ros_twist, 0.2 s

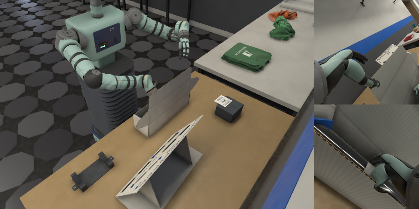R 545 3 846, 10 10 -99, 99 0 10, 65, tips 10 0 104, 18 77 105, 4 78 105. L 546 147 1138, 38 -54 -75, -66 40 -63, 65, tips 13 0 105, 18 -78 106, 3 -78 105. Base. Camera 1113 -639 1705, -50 52 -69, 73 69 -1

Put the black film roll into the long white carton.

right_twist: {linear: {x: -0.003, y: 0.000, z: 0.002}, angular: {x: 0.00, y: 0.00, z: 0.00}}
right_gripper: {position: 0.064}
right_thumb: {thumb_x: -0.001, thumb_y: -0.007, thumb_z: -0.001}
right_index: {index_x: 0.000, index_y: 0.007, index_z: 0.000}
right_middle: {middle_x: 0.000, middle_y: 0.006, middle_z: 0.001}
left_twist: {linear: {x: 0.015, y: -0.026, z: 0.008}, angular: {x: 0.02, y: -0.01, z: 0.00}}
left_gripper: {position: 0.065}
left_thumb: {thumb_x: 0.000, thumb_y: 0.000, thumb_z: 0.000}
left_index: {index_x: 0.000, index_y: 0.000, index_z: 0.000}
left_middle: {middle_x: 0.000, middle_y: 0.000, middle_z: 0.000}
cmd_vel: {linear: {x: 0.000, y: 0.000}, angular: {z: 0.00}}
